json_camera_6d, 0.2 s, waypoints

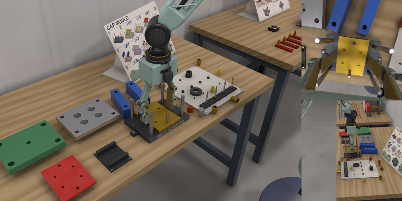R 26 44 1179, 0 80 60, 75 -40 54, 126. Camera 780, 0 -80 -60
{"arm": {"position": [0.026, 0.044, 1.179], "rotation": [-0.666, -0.444, 0.600, 0.746, -0.397, 0.535], "gripper": 0.126}}

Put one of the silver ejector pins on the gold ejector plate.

{"arm": {"position": [0.038, 0.013, 1.163], "rotation": [-0.666, -0.443, 0.600, 0.746, -0.396, 0.535], "gripper": 0.126}}
